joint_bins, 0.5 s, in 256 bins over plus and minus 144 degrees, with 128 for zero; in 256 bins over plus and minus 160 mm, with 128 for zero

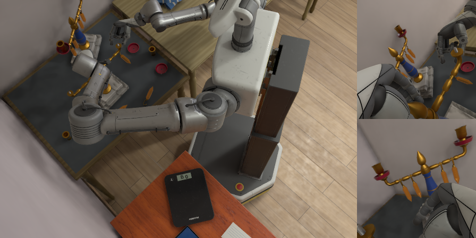R joints 15 34 -29 110 33 -39 75, 648 -126 192, 16 83 -54, 98 -19 0, 16, tips 15 28 134, 16 73 136, 7 47 80, -11 43 71. L joints 94 49 -109 107 60 -26 48, 664 52 264, 0 1 -100, -64 77 1, 22, tips 16 -32 134, 25 -71 135, 7 -70 135, -11 -64 131. Torso joints 809. Base. Camera -29 705 1702, 17 -34 -92, -95 -31 -7

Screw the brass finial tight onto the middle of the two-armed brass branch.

128 128 128 128 128 128 128 39 128 128 128 128 128 128 128 128 128 128 128 128 128 126 133 121 170 126 74 17 128 124 126 128 129 128 128 128 128 128 128 128 129 128 128 128
